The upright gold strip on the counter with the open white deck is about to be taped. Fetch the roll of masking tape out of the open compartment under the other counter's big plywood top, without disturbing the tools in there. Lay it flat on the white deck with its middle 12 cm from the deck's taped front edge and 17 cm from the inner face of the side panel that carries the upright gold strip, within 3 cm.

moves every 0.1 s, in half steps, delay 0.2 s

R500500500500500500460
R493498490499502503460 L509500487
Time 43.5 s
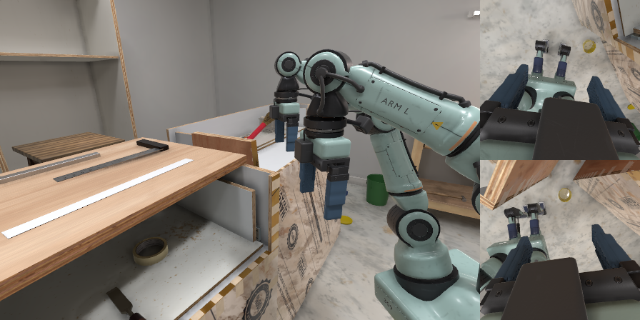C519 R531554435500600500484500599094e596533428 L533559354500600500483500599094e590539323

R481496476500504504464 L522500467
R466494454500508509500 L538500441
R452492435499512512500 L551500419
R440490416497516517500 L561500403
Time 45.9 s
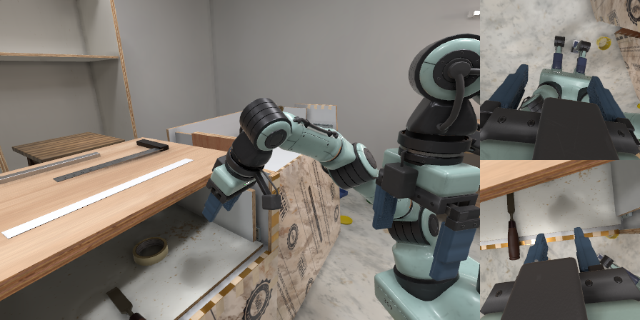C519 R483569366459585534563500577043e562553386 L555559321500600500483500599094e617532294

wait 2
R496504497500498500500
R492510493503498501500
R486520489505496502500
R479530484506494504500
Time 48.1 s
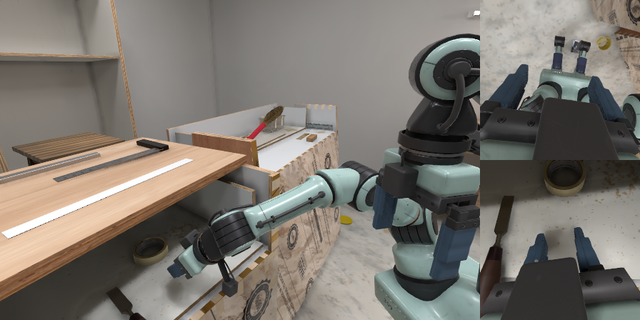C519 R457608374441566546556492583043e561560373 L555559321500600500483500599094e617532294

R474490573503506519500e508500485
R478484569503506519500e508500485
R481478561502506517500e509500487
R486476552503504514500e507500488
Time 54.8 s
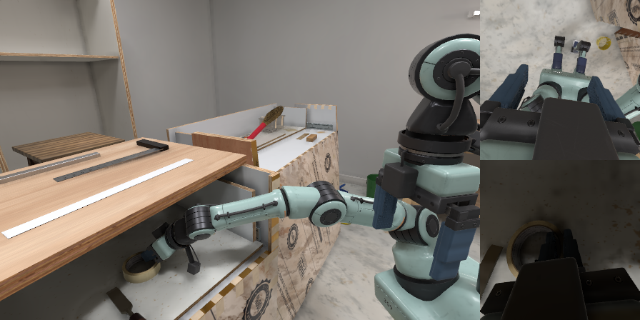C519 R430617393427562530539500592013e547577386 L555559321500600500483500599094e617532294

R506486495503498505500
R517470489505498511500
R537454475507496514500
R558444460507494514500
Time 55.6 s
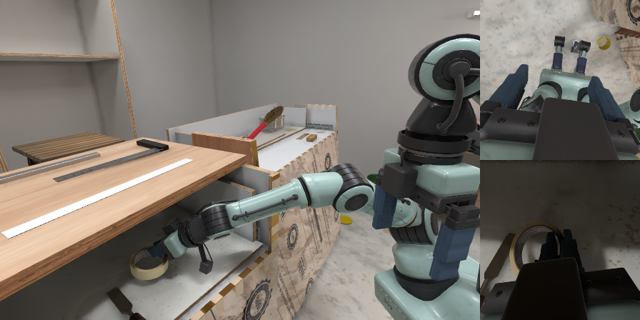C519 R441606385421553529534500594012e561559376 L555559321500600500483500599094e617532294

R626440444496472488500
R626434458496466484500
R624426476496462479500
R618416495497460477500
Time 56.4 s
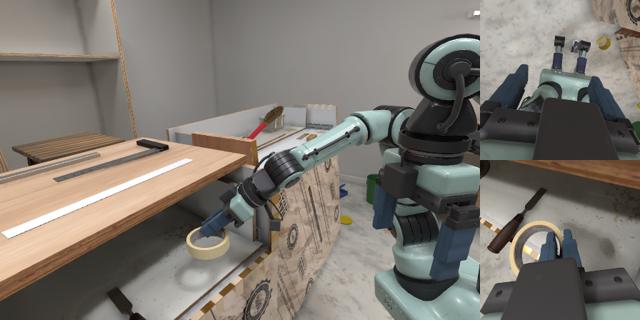C519 R478582376425566500501501600012e591531405 L555559321500600500483500599094e617532294

R576390567502486495500
R571394581501492497500
R568398596501498502500
R565404608500504504500
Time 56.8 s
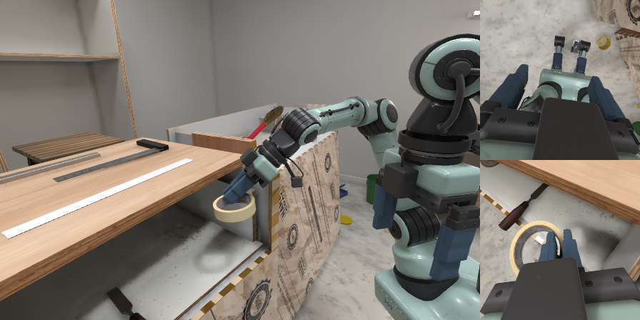C519 R491565385428569493490500600012e594535432 L555559321500600500483500599094e617532294

R562414621501508506500
R559424632499512507500
R556436640499516507500
R554446645500520509500
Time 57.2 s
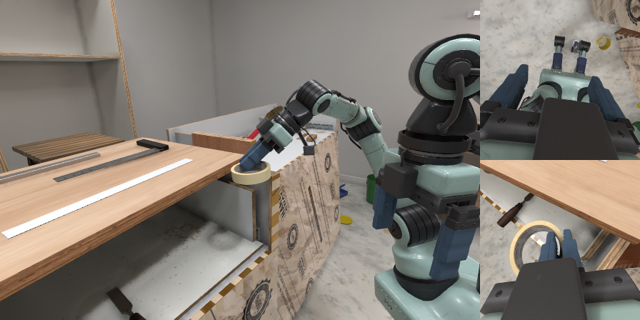C519 R501552402426567494492500600012e596543450 L555559321500600500483500599094e617532294

R552456650502522508500e544542565
R549464652501524506500e543542559
R546470656501524506500e544540552
R542476658500526504500e546536544
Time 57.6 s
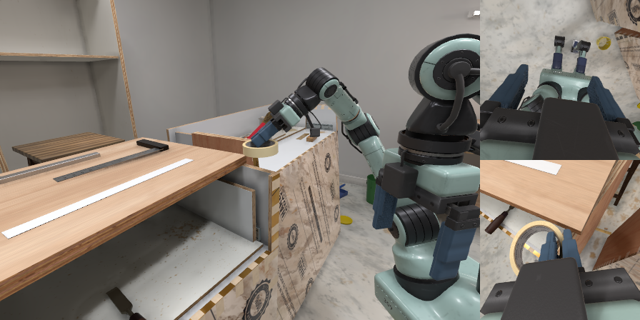C519 R509545424423564502502500600012e602550461 L555559321500600500483500599094e617531294

R541482658502526504500e545532538
R540488657501528502500e543530532
R537492656501528502500e540528527
R535496657501528502500e538524523
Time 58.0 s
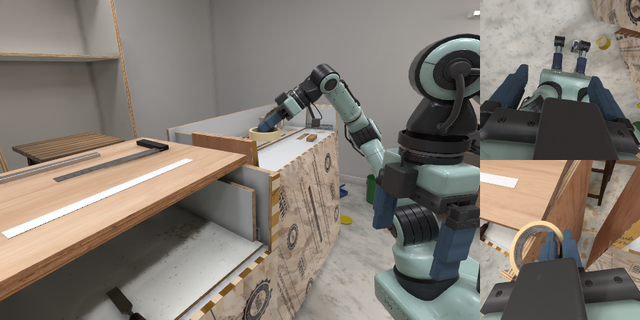C519 R515542448422562512516500599012e609556467 L555559321500600500483500599094e617531294

R534500655501526502500e537522520
R533504656501528502500e533520517
R533510656500528500500e528520515
R531514657500528500500e521518514
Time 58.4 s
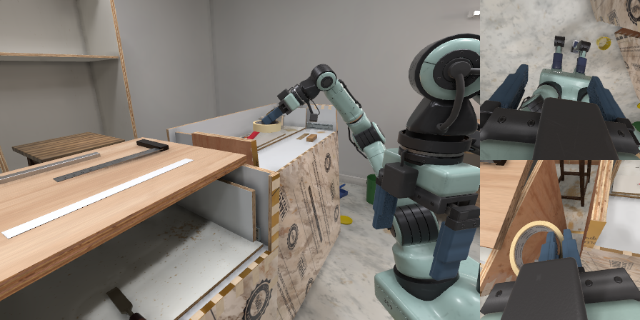C519 R520541473425561523530500595012e615559471 L555559321500600500483500599094e617532294

R530522655500528500500e520518513
R527528654500528500500e513520513
R525538650500530500500e509522513
R524548647500530500500e505526515
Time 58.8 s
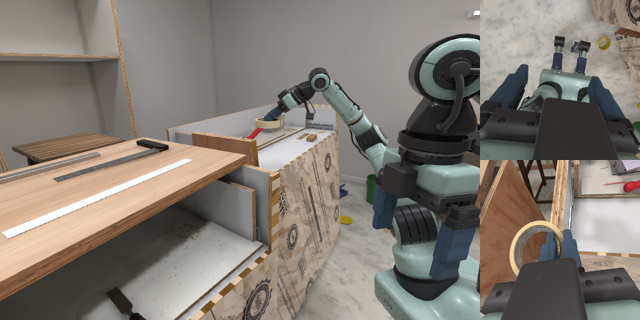C519 R524544497429561534544500590012e618562473 L555559321500600500483500599094e617531294

R518564640502528499500e504532518
R515576633502528499500e504536521
R509592623500526500500e503546525
R504604612500524500500e504552527
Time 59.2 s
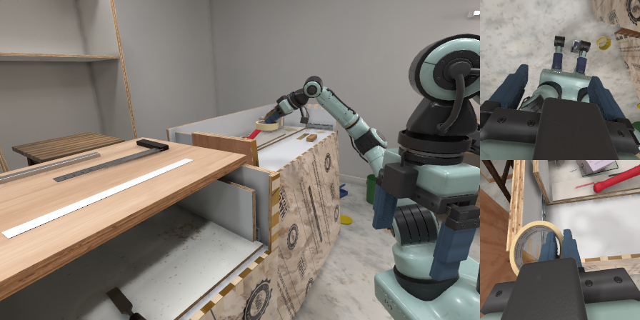C519 R527553520436562545557500582012e618567476 L555559321500600500483500599094e617532294

R499616601500522500500e504556527
R496622591500520500500e504562527
R492628582500518500500e501562524
R490630574500516500500e498566523
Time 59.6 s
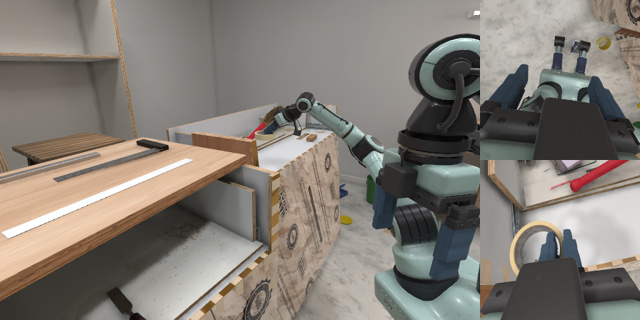C519 R528570537442562553567500574012e619575480 L555559321500600500483500599094e617532294

R489628563500514500500e495562521
R489620555500512500500e495562518
R488608544500510500500e494556514
R489596537500508500500
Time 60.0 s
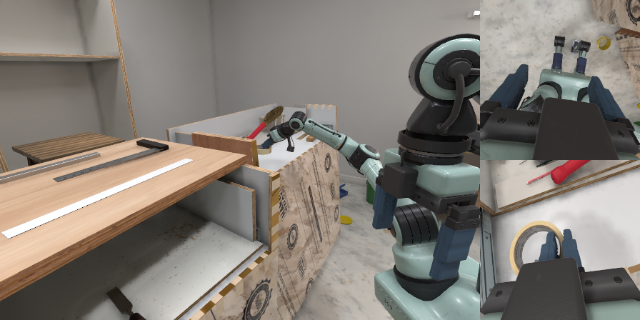C519 R526591548446562558573500568012e618585483 L555559321500600500483500599094e617532294

R489582528500506500500
R492570520
R494552514
R495540509
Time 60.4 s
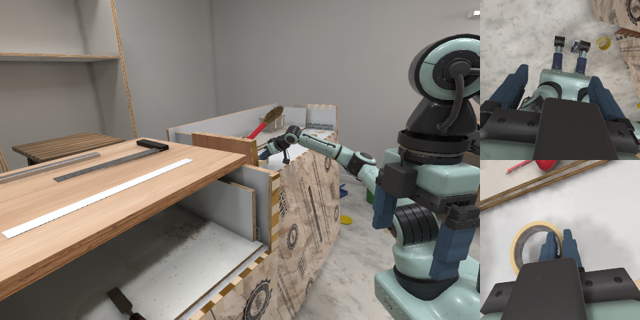C519 R524605553449562560576500565012e617592485 L555559321500600500483500599094e618531294

hold
hold
hold
R500506500
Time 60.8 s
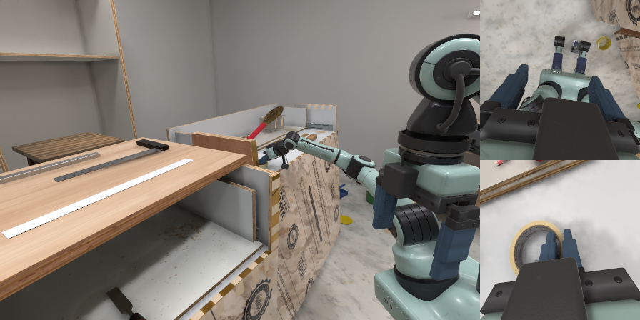C519 R524609554448561560576501565012e617595485 L555559321500600500483500599094e618531294

hold
hold
R500500500500500500500
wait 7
R500500500500500500532
hold
hold
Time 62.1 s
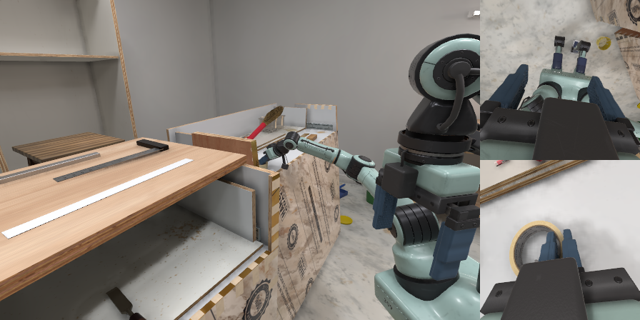C519 R524609554448562559576501565030e617595485 L555559321500600500483500599094e618531294

hold
R502496499
R507486492
R515470481
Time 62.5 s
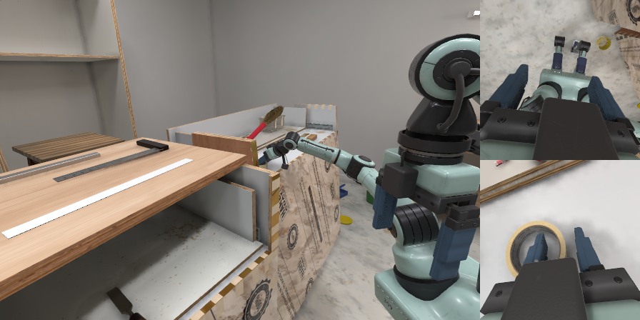C519 R524609554448562560576501565044e617595485 L555559321500600500483500599094e618531294

R527450469
R537434457
R547418446
R553412436e557456485
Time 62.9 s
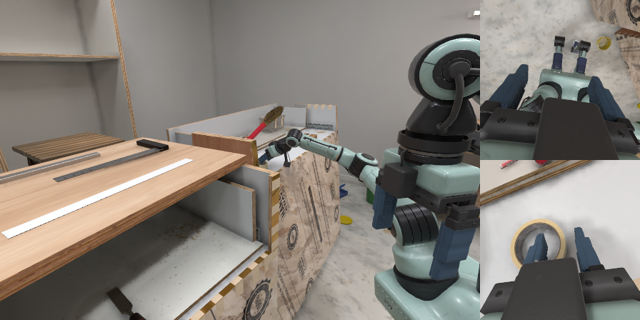C519 R527603550448561560576501565044e621591485 L555559321500600500483500599094e617531294

R555414435
R552424438
R544438449
R533452459
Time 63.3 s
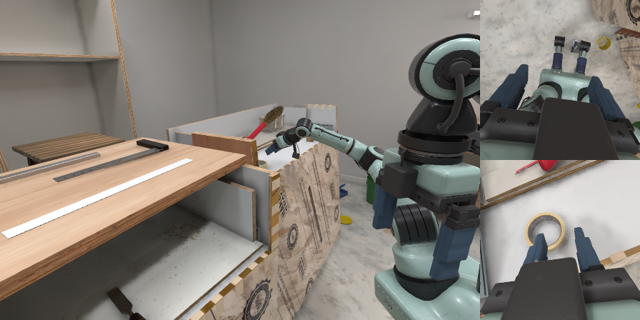C519 R536589541448561560576501565044e630584482 L555559321500600500483500599094e618531294

R521470474
hold
R504494496
hold
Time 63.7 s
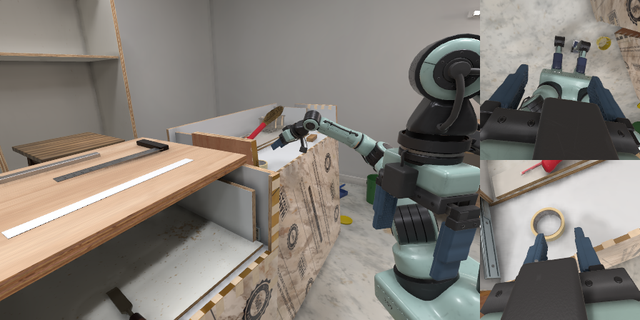C519 R540583535448561560576501565044e634580480 L555559321500600500483500599094e618531294

hold
hold
hold
hold
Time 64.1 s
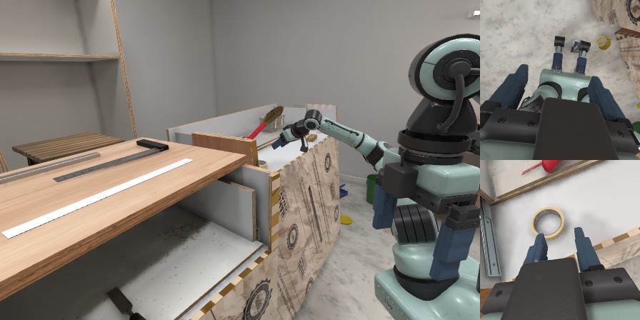C519 R540583535448562560576501565044e634580480 L555559321500600500483500599094e618531294

hold
hold
hold
hold
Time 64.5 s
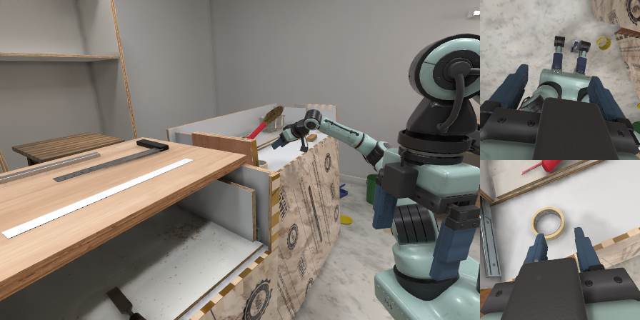C519 R540583535448562560576501565044e634580480 L555559321500600500483500599094e618531294

hold
hold
hold
hold
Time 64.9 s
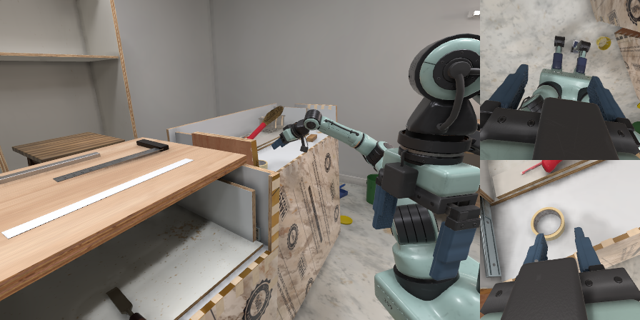C519 R540583535448562560576501565044e634580480 L555559321500600500483500599094e618531294

done
